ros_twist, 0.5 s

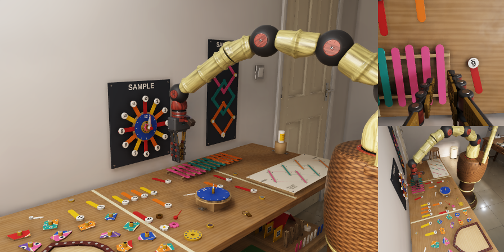R 755 286 95, 0 -1 -100, -10 100 -1, 23. Base. Camera -344 1097 527, 77 -60 -21, -62 -79 1

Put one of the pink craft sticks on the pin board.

twist: {linear: {x: 0.001, y: 0.000, z: -0.076}, angular: {x: 0.00, y: 0.00, z: 0.00}}
gripper: {position: 0.023}
cmd_vel: {linear: {x: 0.000, y: 0.000}, angular: {z: 0.000}}
